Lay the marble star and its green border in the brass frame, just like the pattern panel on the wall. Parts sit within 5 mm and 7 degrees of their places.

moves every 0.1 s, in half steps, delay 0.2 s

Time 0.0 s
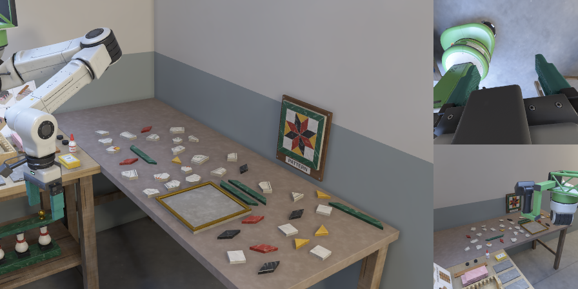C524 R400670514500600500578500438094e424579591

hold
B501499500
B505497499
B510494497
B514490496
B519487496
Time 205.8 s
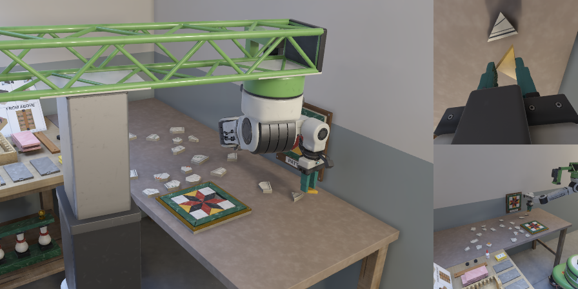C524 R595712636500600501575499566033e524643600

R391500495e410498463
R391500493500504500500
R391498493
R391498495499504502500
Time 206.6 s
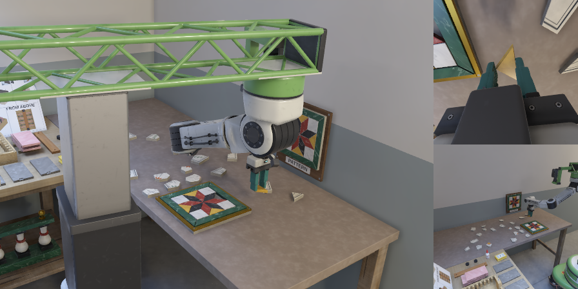C524 R548712633500600500578500562033e487642583

R395508494
R406512495498502500500
R422520495498502500500
R446522497
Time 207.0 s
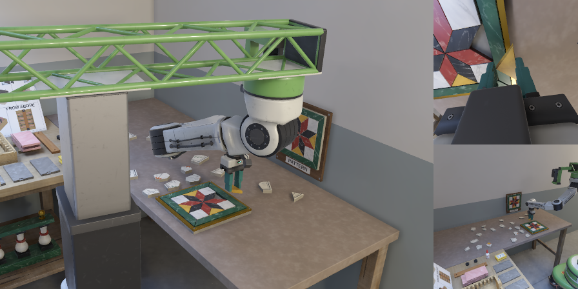C524 R525713632500600500579500561033e473641571

R465520499
R484512500
R496504499
hold
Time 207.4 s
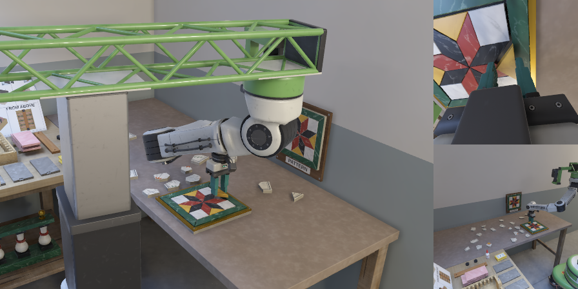C524 R515717632500600499580500560033e469642565

R500500500502502500500
hold
R500500500500500500500
hold
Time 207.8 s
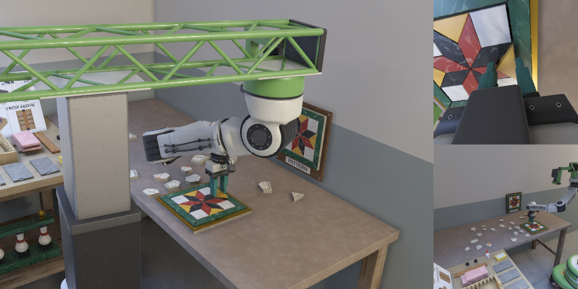C524 R515717632500600500580500559033e469642565

R500502500
R500506500
R502508500
R502508500
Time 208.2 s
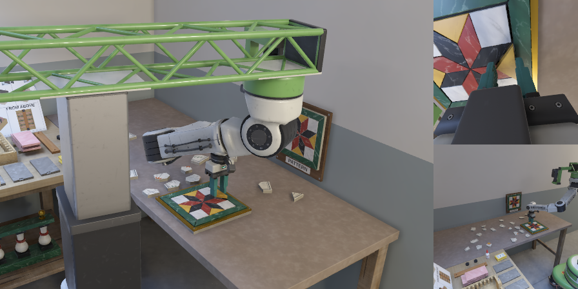C524 R515718632500600500580500560033e469642565

R500508500
R498508500
R500508500
R500506500
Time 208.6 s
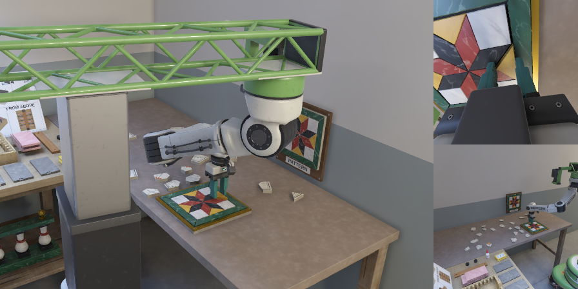C524 R515720632500600500580500560033e470644565

hold
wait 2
R500500498500500500510
R500500498500500500506e499492502
hold
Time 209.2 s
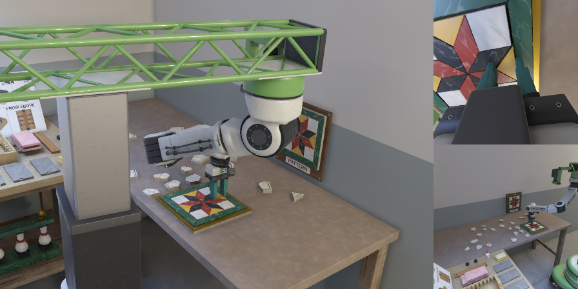C524 R515721632500600500580500560033e470644565

hold
hold
hold
R500488500
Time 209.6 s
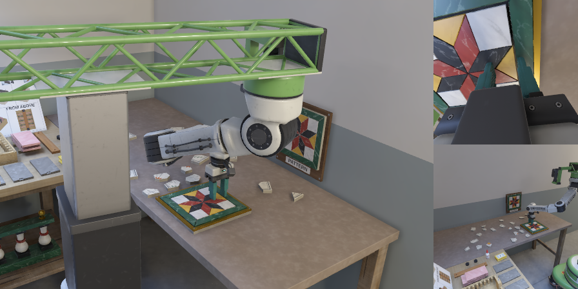C524 R515721632500600500580500560039e470643565

R500468500
R500444500500500500540
R500426498500500500540
R499410496500498500540
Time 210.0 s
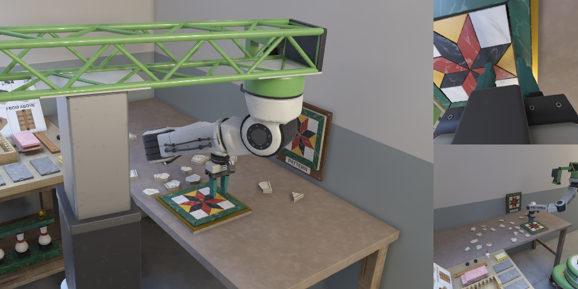C524 R515717632500600500580500560039e469642565

R497400488500498500540e480446501
R493402473500500500540e472444487
R486414452498502500537e465452468
R482440437
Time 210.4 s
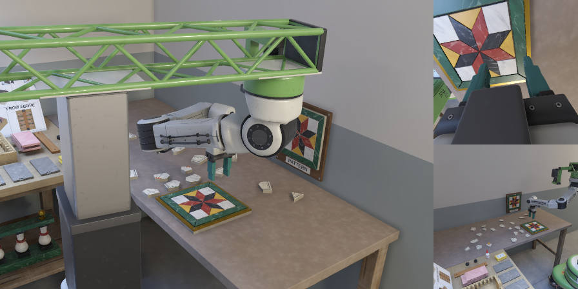C524 R514697630500600500580500560062e465633565

R478472431
R480494437
R485500450
R492500469
